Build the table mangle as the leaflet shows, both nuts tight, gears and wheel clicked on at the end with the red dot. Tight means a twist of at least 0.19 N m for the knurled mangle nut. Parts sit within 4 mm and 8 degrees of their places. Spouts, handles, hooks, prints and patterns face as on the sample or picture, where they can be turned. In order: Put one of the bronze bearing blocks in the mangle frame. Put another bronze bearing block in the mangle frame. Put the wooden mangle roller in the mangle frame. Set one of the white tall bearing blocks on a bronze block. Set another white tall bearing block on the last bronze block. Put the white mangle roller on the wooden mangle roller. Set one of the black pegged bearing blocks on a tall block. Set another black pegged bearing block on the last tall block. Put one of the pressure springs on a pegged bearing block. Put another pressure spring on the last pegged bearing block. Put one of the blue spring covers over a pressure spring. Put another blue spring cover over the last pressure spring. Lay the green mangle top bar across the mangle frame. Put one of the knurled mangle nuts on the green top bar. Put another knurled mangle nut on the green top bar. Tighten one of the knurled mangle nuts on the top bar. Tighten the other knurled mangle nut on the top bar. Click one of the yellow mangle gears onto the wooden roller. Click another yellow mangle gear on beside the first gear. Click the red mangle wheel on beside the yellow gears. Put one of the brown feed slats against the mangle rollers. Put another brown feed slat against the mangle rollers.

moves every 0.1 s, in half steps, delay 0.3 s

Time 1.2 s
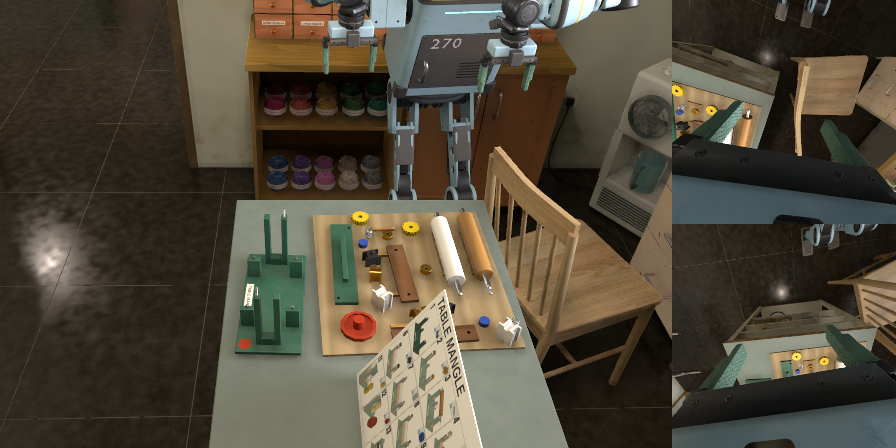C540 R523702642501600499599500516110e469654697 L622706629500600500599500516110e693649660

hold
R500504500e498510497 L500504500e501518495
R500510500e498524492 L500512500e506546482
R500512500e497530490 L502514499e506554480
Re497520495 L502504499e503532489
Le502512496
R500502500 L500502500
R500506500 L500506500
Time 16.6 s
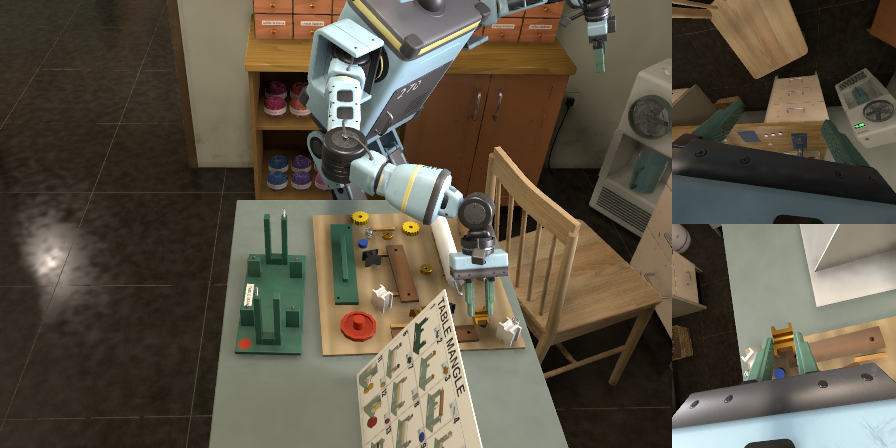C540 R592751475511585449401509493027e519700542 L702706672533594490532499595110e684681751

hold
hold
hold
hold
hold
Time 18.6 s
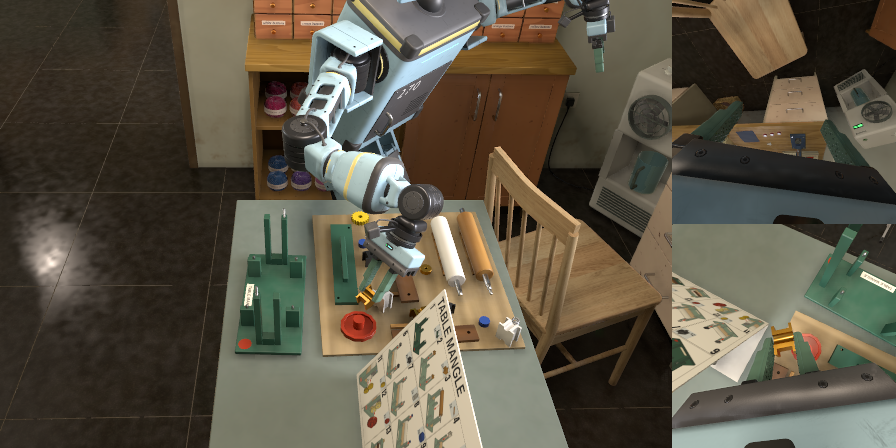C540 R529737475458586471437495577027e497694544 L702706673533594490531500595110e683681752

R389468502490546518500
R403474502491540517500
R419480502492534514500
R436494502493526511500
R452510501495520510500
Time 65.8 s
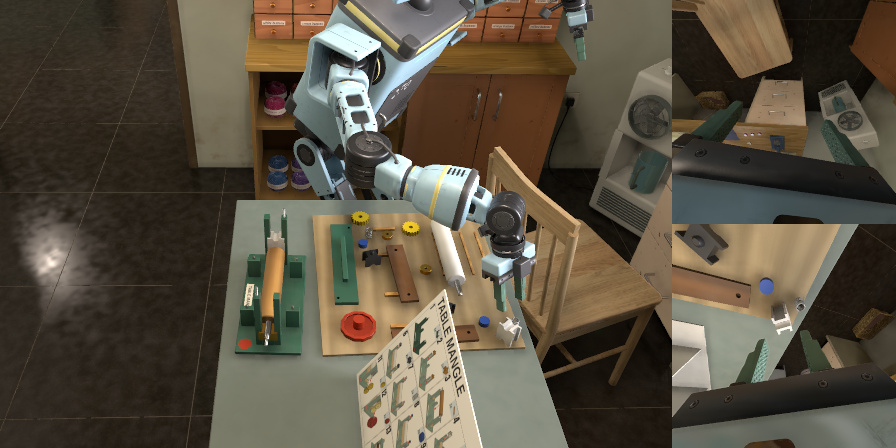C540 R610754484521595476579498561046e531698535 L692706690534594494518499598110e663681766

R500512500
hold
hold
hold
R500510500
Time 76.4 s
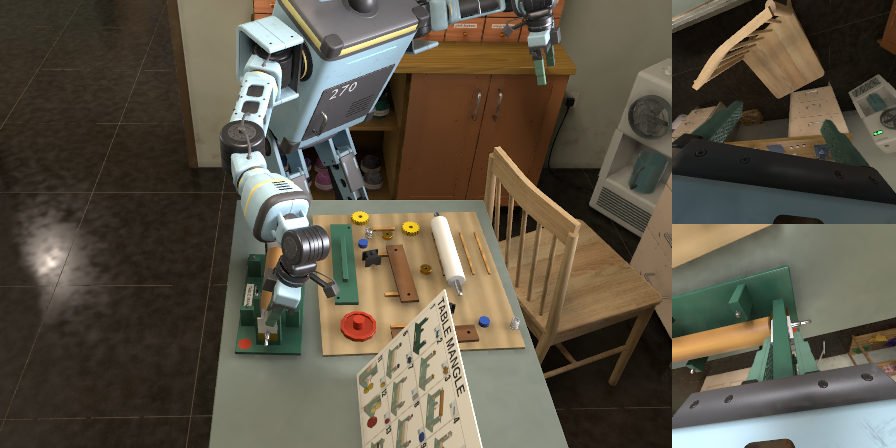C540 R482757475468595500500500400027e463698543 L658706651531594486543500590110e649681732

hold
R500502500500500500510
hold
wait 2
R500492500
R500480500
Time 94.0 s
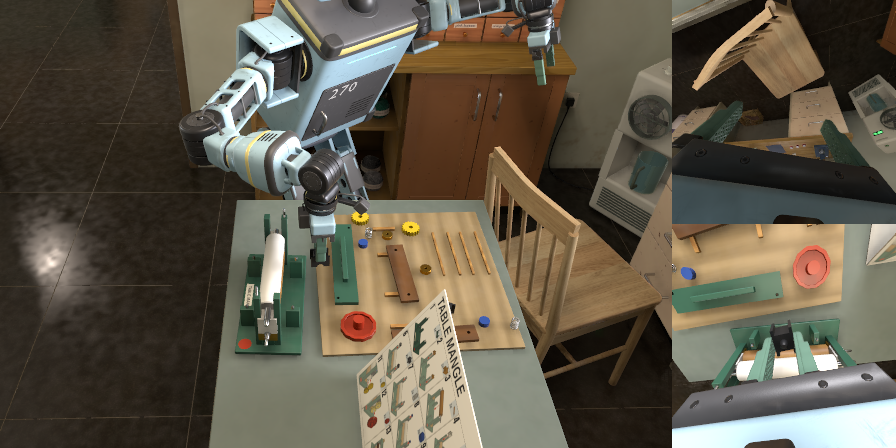C540 R505736502501600500512500401027e443694548 L658706651531594486543500590110e649681732

R442466435498508501500
R451474443498506501500
R460490454498506501500
R469508465
R481520476
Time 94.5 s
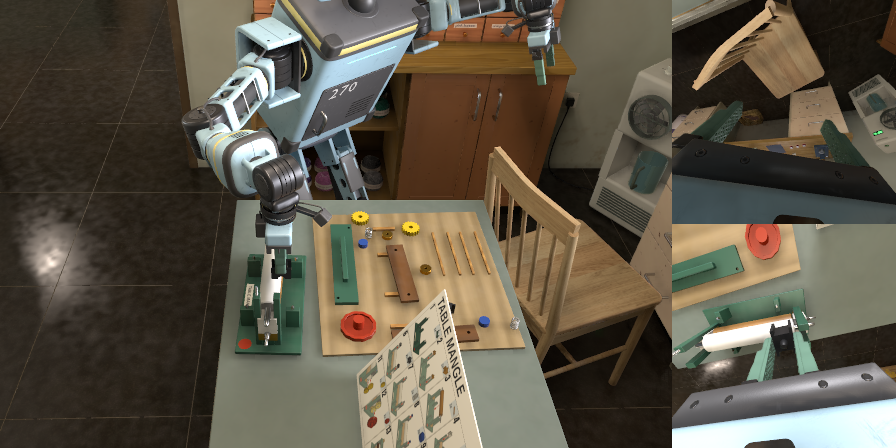C540 R486726482502600500502500400027e446690547 L658706651531594486543499590110e649681732

R493526488500502500500
R498526497
R500520500
R500514500
R502508499
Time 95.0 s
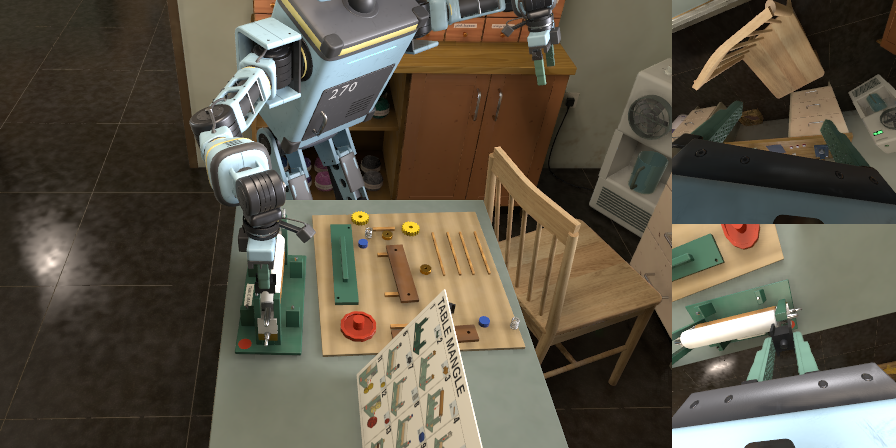C540 R481729475502600500499500400027e450689545 L658706651531594486543499590110e649681732

R500504500
R501502502
hold
R500500500
hold
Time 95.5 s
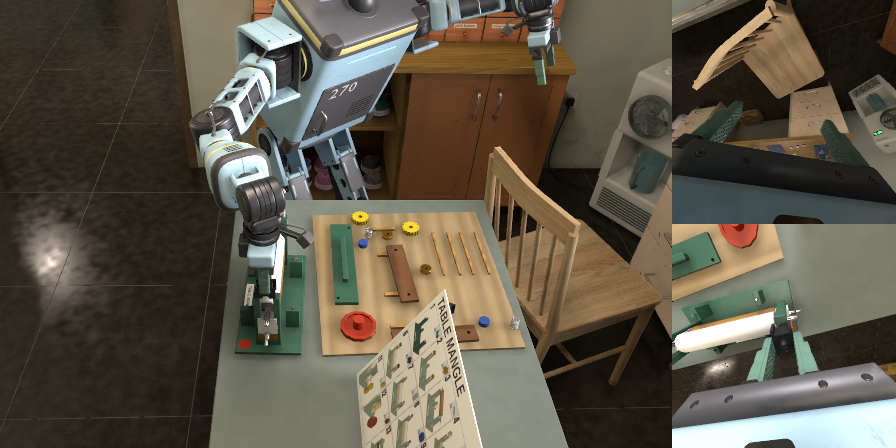C540 R481732475502600500499500400027e450691545 L658706651531594486543499590110e649681732

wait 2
R500504500
R502508499
R500510500
R500510500
R500510500
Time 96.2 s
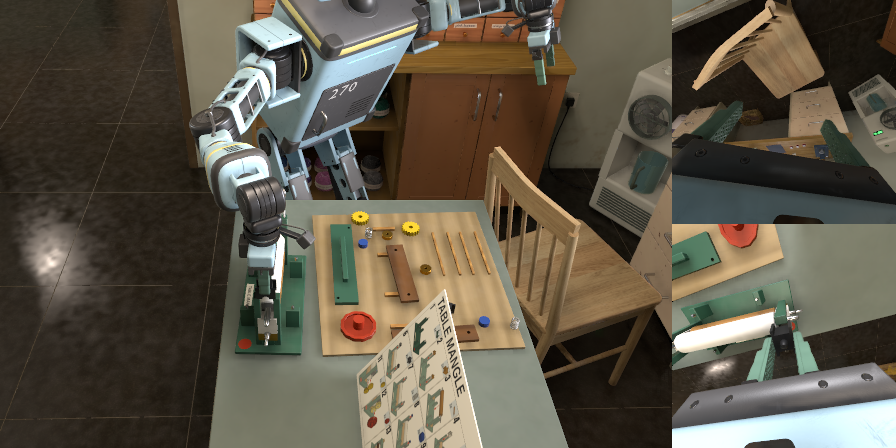C540 R481733475502600500499500400027e450691545 L658706651531594486543499590110e649681732

R500508500
R500504500
hold
hold
R500508500
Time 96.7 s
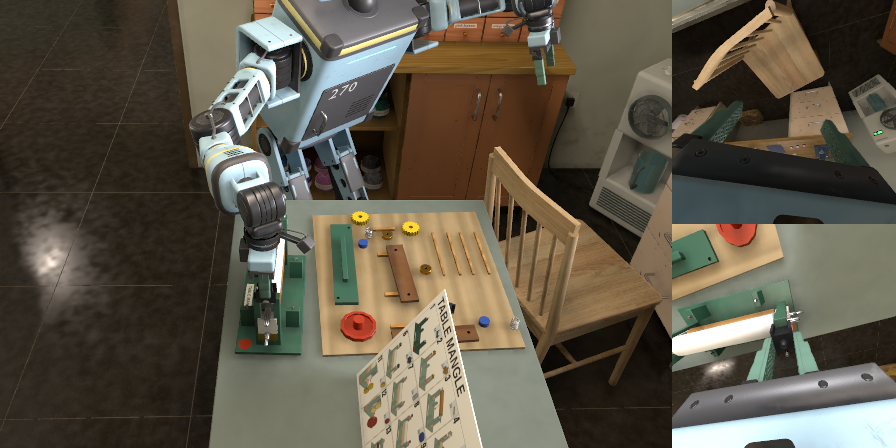C540 R481735475502600500499500400027e449692545 L658706651531594486543499590110e649681732

R500518500
R500532500
R500542500
R500542500
R500536500
R500524500
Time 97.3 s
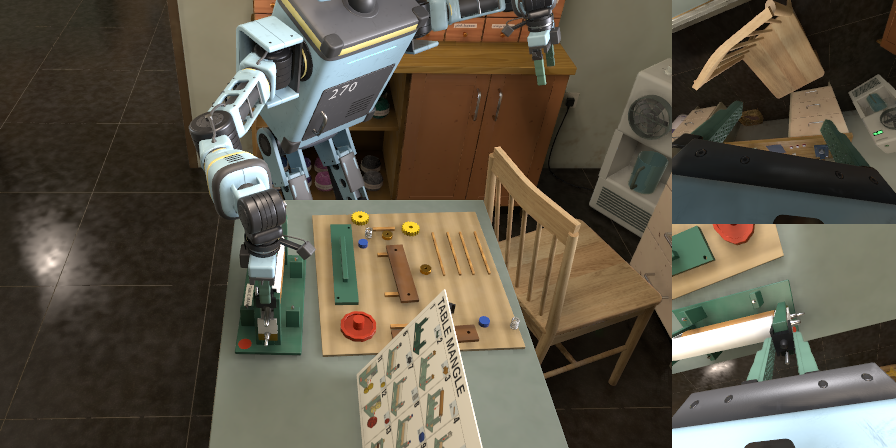C540 R481741475502600500499500400027e449694546 L658706651531594486543500590110e649681732

R500516500
R500508500
R500504500
hold
hold
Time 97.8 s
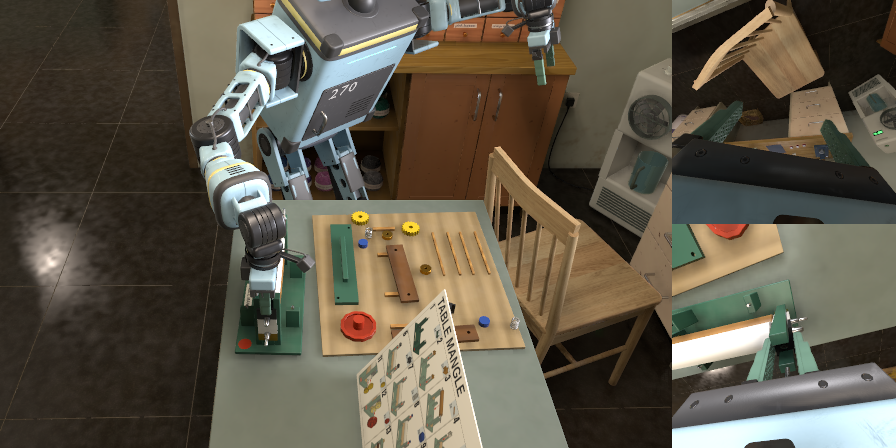C540 R481748475502600500499500400027e449697546 L658706651531594486543500590110e649681732

R500500500500498500510
hold
hold
hold
R500494500
R500482500
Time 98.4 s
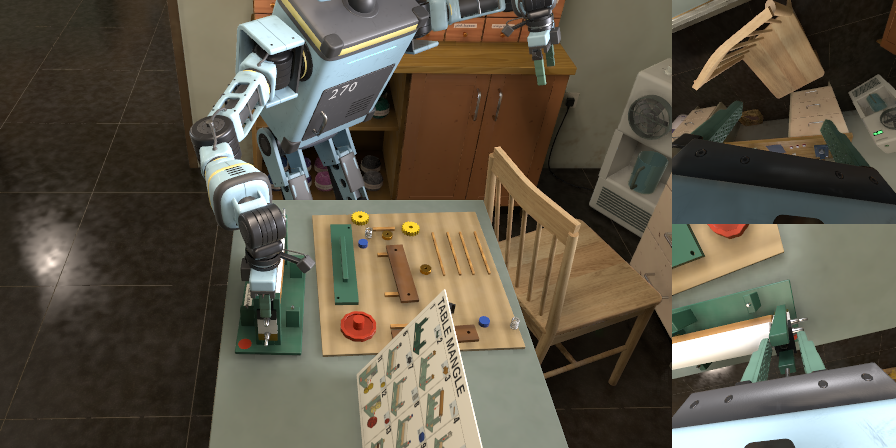C540 R481748475502600500500500400037e449697546 L658706651531594486543499590110e649681732

R501458502
R501430502
R507420512498490501500
R518428529495472503500
R523446547490456503500e454482516
R530460557489444502500e449486519
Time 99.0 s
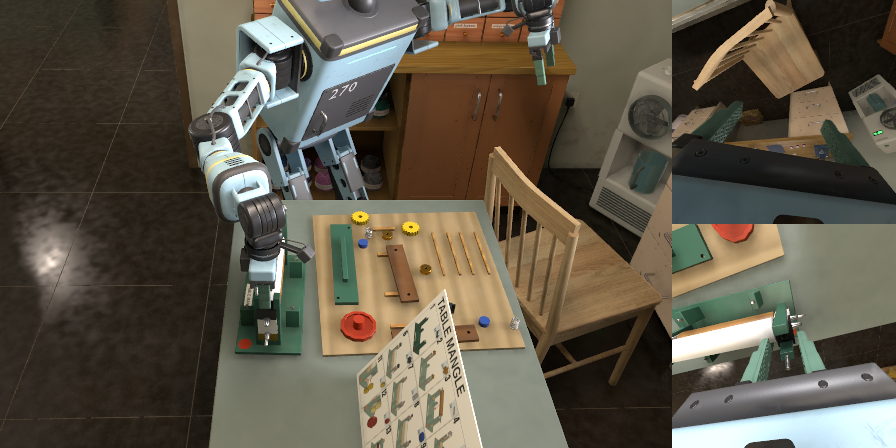C540 R481739475502600500500500400037e449694546 L658706651531594486543499590110e649681732

R533470562490440503500
R536474563490438503500
R536472563490438503500
R536472563489438504500
R536472563490440506500
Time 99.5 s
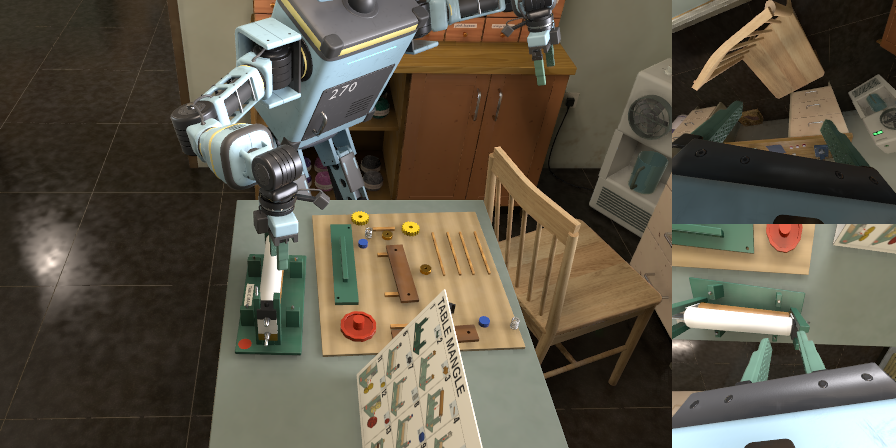C540 R487725488501600491540492409037e439690549 L658706651531594486543499590110e649681732

R536472563490440506500
R534472564489440509500
R534472564488440512500
R536470563488440512500
R536470563488440512500
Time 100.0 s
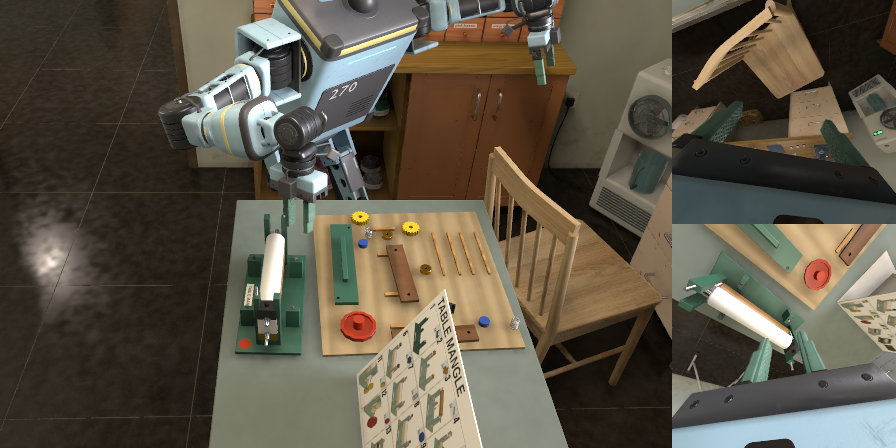C540 R497717505503598481584487447037e432689553 L658706651531594486543499590110e649681732

R533472559488444512500
R531474556488448512500e509488495
R525480546489458509500e510486497
R518486529494472506500
R509492515498484504500
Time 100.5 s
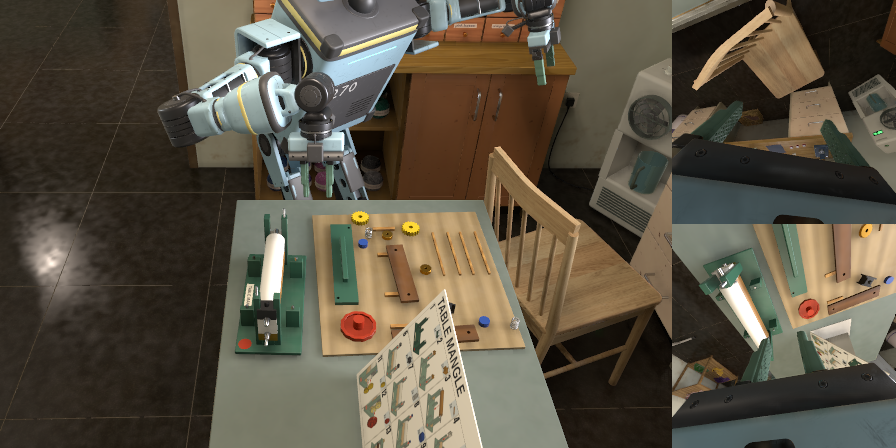C540 R506709522506595471600494501037e433687552 L658706651531594486543499590110e649681732

hold
R501500502500498500500
hold
hold
B500500498
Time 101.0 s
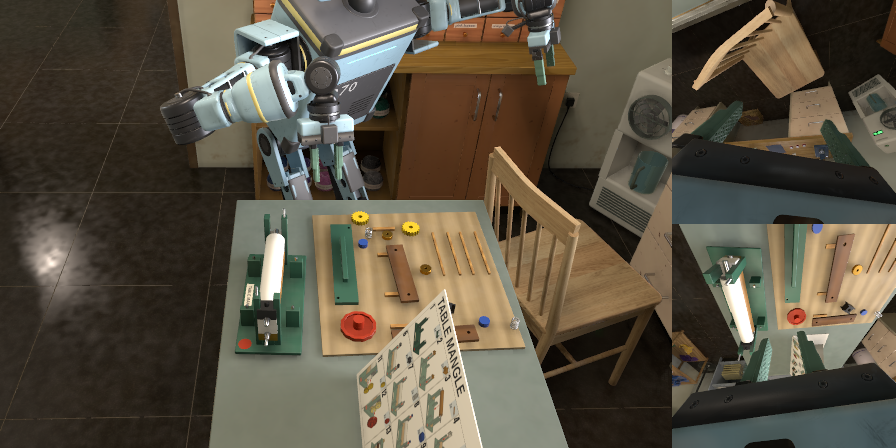C540 R510706529508594467597501525037e435685552 L658706651531594486543499590110e649681732

B500501492
B500502484
B500503475
B501503467
B501504459
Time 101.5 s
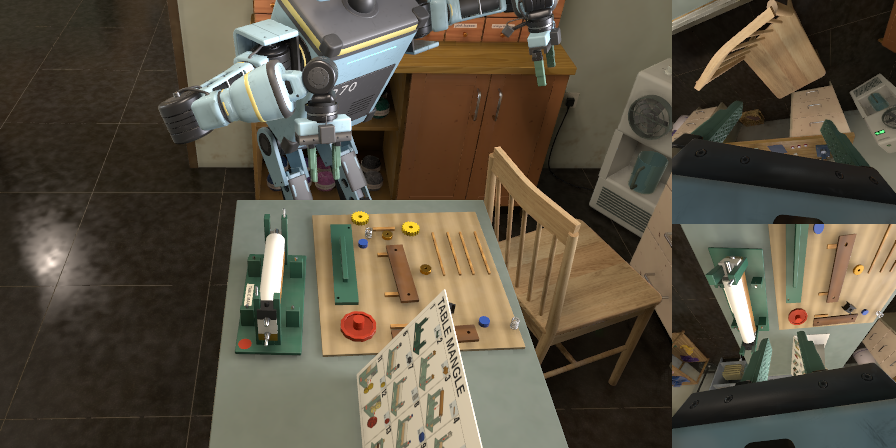C540 R508706529508594467597500524037e433685553 L658706649531594485544499590110e650681731

B501505452
B500505445
B500506438
B501507432
B501507428
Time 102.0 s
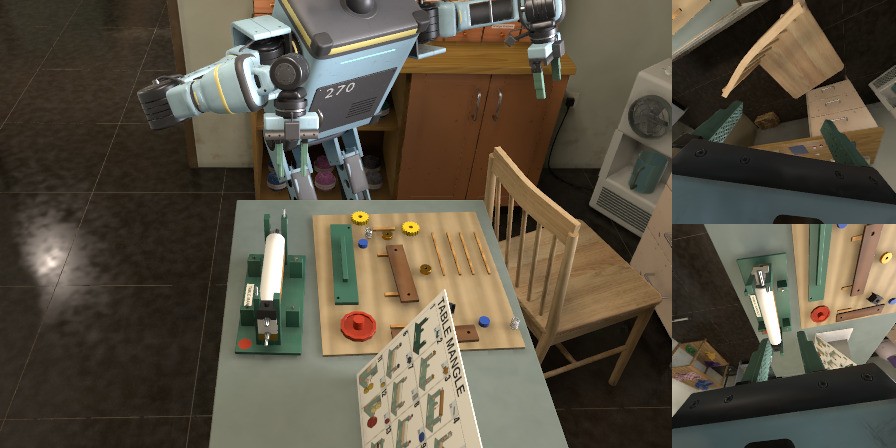C540 R488706533503594466600500509037e419685565 L654706629529594481557499582110e657681713

B501507425
B501508422
B501508419
B501508417
B501508417
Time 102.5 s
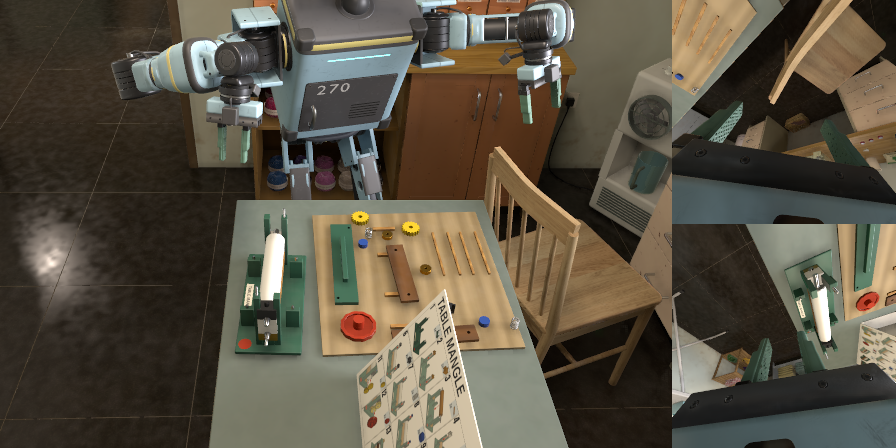C540 R454706546494594466598500483037e397685594 L639706595522594474577499564110e665681676

B501508418
B502508420
B502508423
B501507426
B500507430
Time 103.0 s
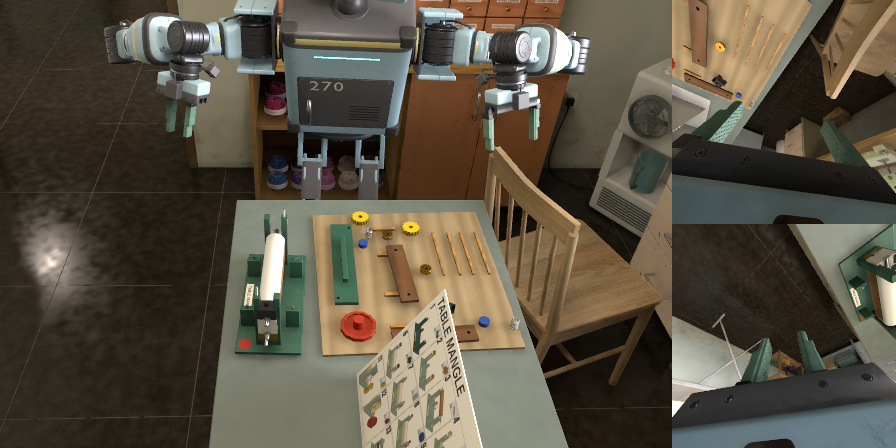C540 R421706573484594470588500453037e381685636 L612706562513594468593499538110e661681632

B500506435
B501506440
B501505447
B501505454
B500504461
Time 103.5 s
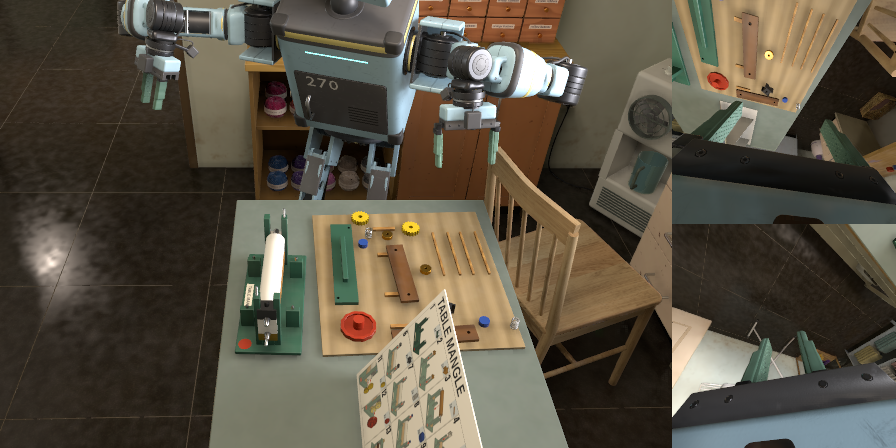C540 R400706602476594475573500432037e378685675 L582706542505594466599499512110e647681595

B500503469
B500502477
B500501486
hold
hold
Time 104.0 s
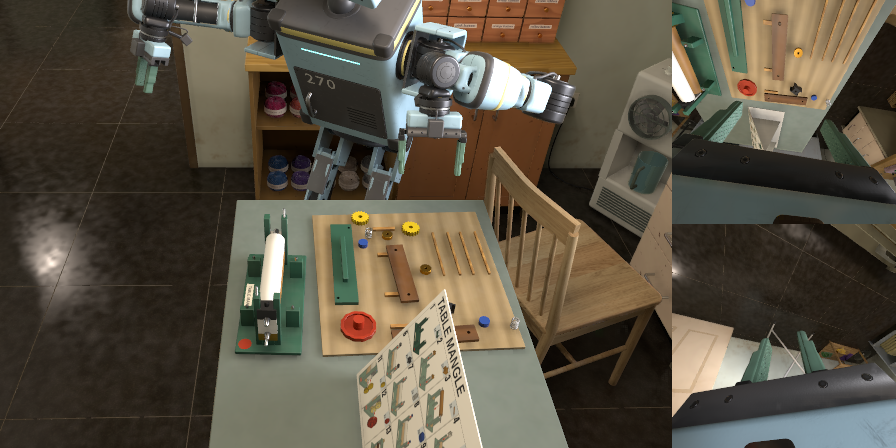C540 R392706621473594479562500421037e382685698 L562706534499594466600499497110e633681575

hold
L503510493501494502460 B500500499
L508522486504486502460
L517540474509476506460
L521556462512464509460
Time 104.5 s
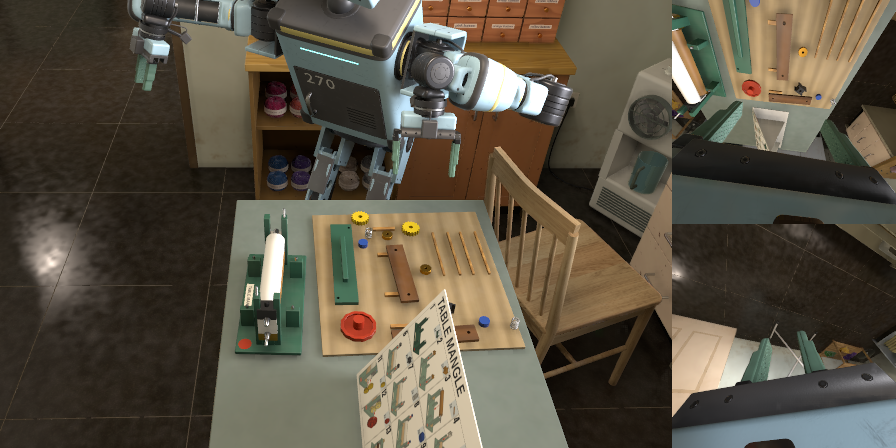C540 R391706623473594480560500420037e383685702 L560706533499594465600500495110e631681572

L527572451514454512466
L530580445515450514500
L533586443516446511500
L531584444518444510500
L531584444517444509500
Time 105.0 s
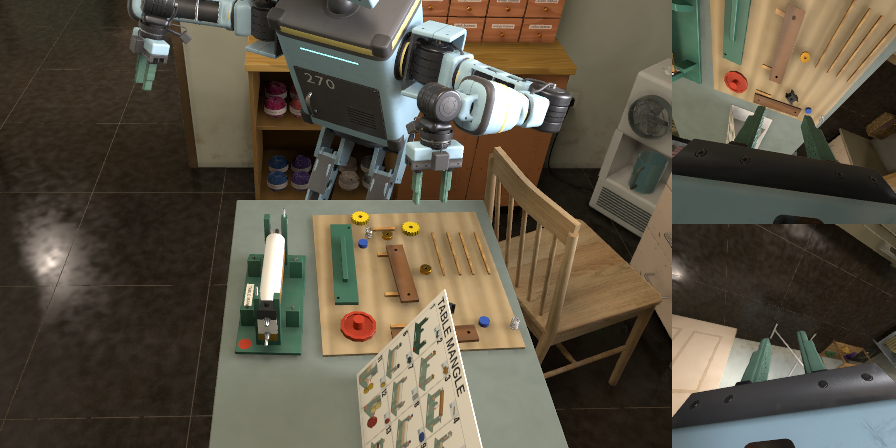C540 R391706624473594480560500420037e383685702 L565721524501597475596506527046e632684572

L531584444516446507500
L530584445515446505500e469514476
L528582446515448505500
L521574457511460503500
L514568473508472502500
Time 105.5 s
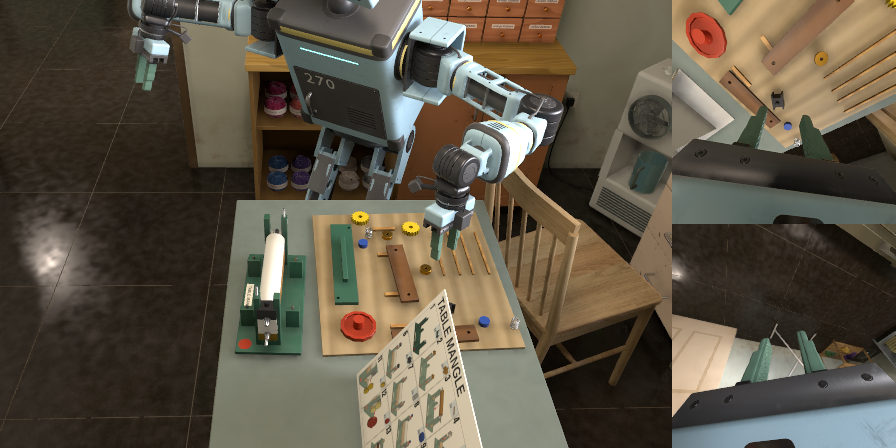C540 R391706624473594480560500420037e383685702 L574744508501600492569505572046e628690569

L507552484503484501500
L505540492500494500500
L501526497
L500516500500500500500
L500510500
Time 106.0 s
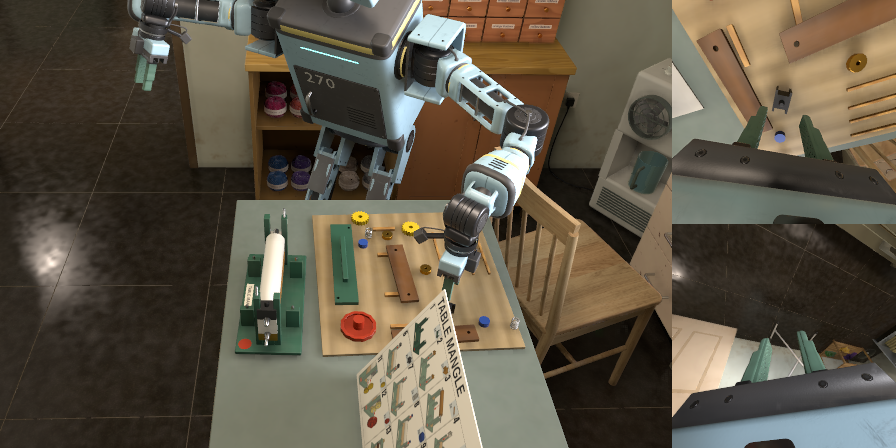C540 R391706624473594480560500420037e383685702 L578762500501600501546499589046e621695564

hold
hold
hold
hold
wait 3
L497508499
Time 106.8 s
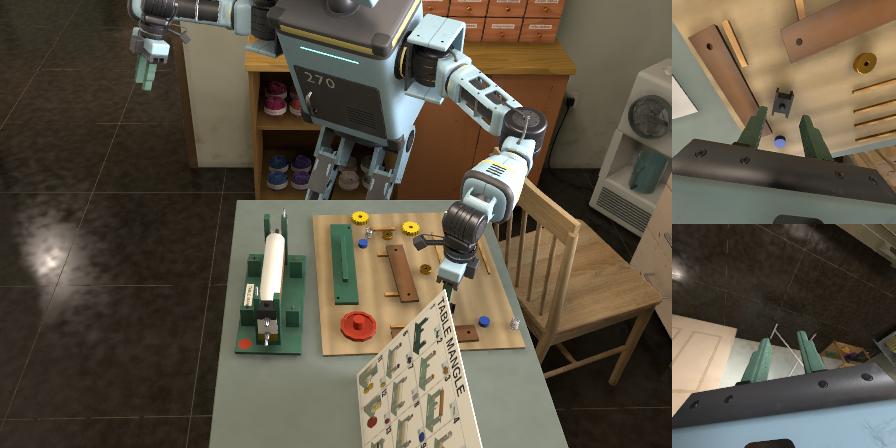C540 R391706624473594480560500420037e383685702 L579765500501600501546499589046e620697564

L496518498
L495528499
L497532499
L497528499
L498518501
L500510500
hold
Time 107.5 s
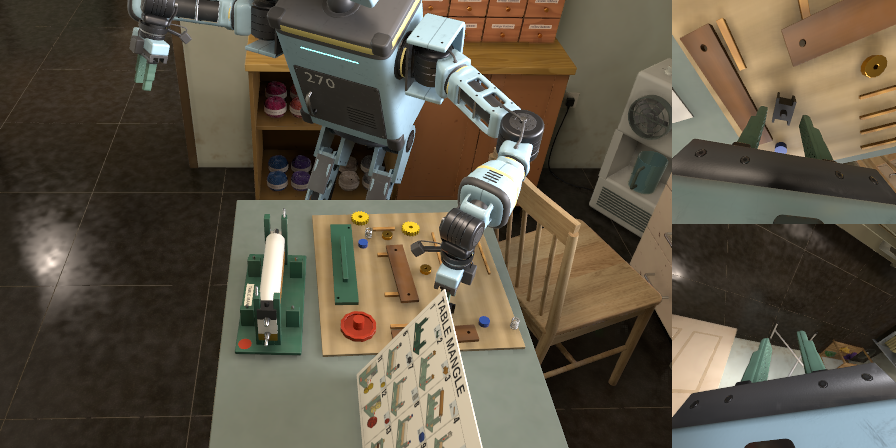C540 R391706624473594480560500420037e383685702 L578770499501600501546499589046e618699563

hold
L500500500498500501460
L500500500500500500460
L500500500500500500460
hold
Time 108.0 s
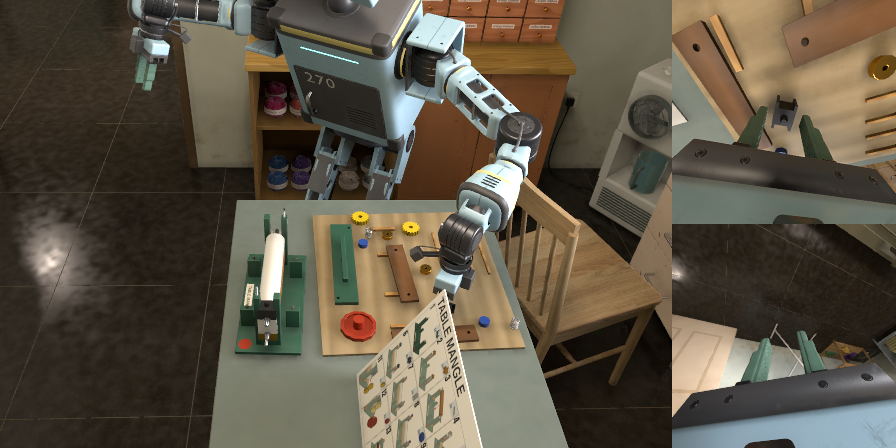C540 R391706624473594480560500420037e383685702 L578773499501600501546499589046e618700563

hold
hold
L501488502
L498470501
L492444502500498500500
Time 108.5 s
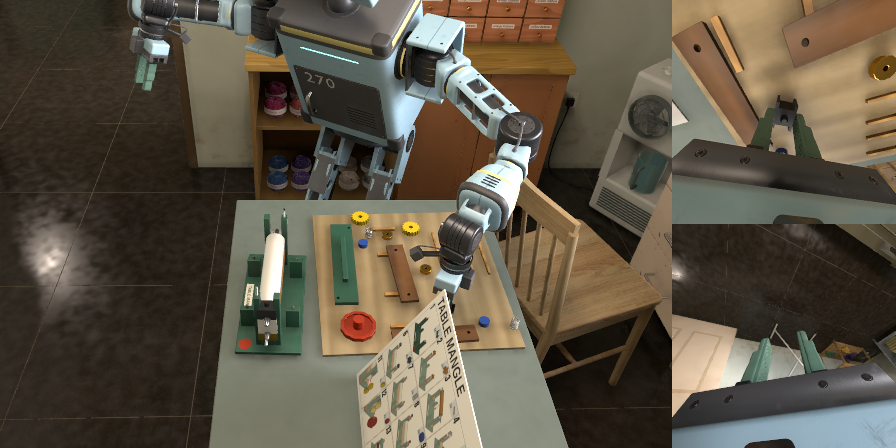C540 R391706624473594480560500420037e383685702 L578773499500600500546500589027e618700563

L482424509
L453420519500494500500e497468495
L423426530500488500500
L401436537502486499500
L391442540501486502500
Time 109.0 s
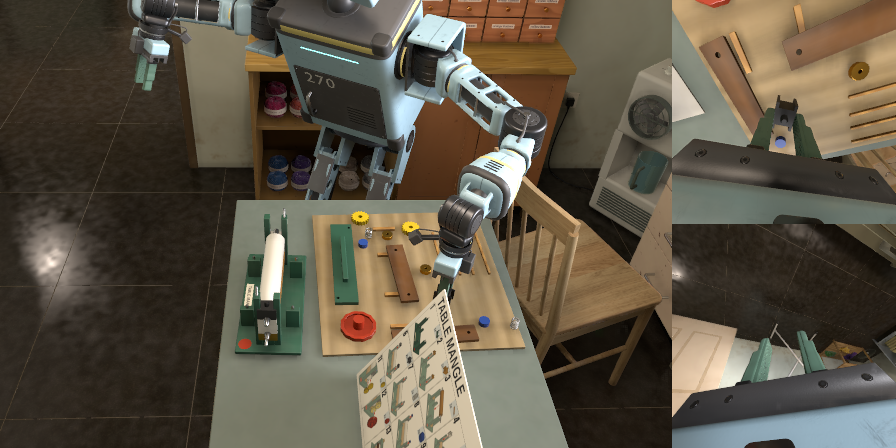C540 R391706624472594480560500420037e383685702 L575760501500600500544500590027e620696563

L389450544500484500500
L389448544500484500500
L388448542500484500500e433474475
L388448542501484502500e427470476
L389448544500484500500
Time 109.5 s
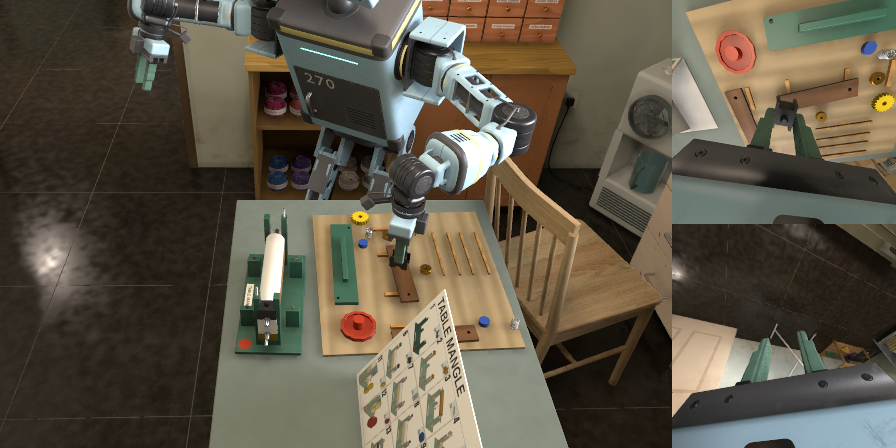C540 R391706624472594480560500420037e383685702 L547744511500600500532500595027e611691559

L390448543500484500500
L388450542500484500500
L386458543501484502500
L390470543500486500500
L396480540500486500500
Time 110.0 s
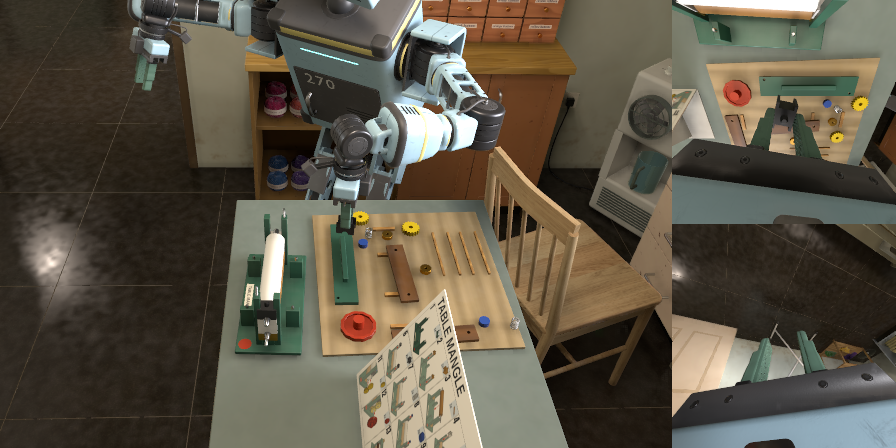C540 R391706624472594480560500420037e383685702 L517729523500600500517500599027e591684553

L405492536500488500500
L418500531500490500500
L437514524500492500500
L455526518501494502500
L475532508
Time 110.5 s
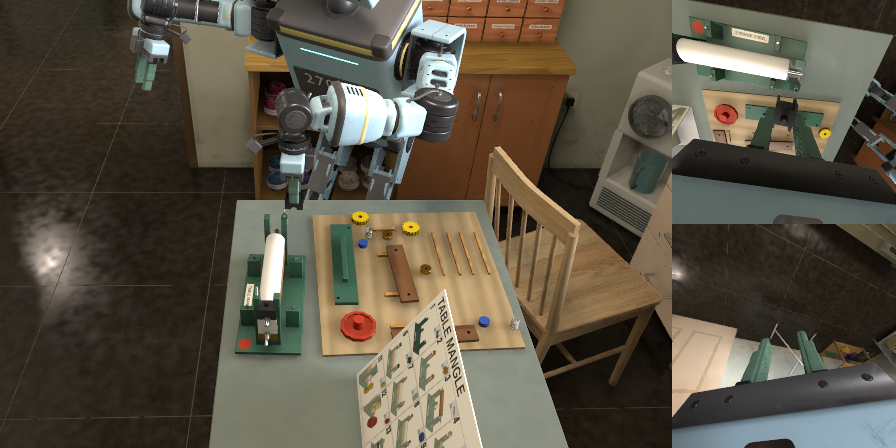C540 R391706624472594480560500420037e383685702 L489723534501600500504500600027e565680553

L488532503
L497528502
L498522501e500500500
L500514500e504498500
L500508500
